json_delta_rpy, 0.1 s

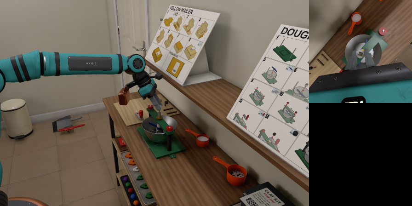R 845 84 190, 43 -23 -87, -47 -88 0, 23. Base. Camera 557 -900 722, 23 86 -45, 96 -27 -2

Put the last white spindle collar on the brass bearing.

{"arm": {"position": {"x": 0.0, "y": 0.1, "z": -2.0}, "grip": 0.00}}
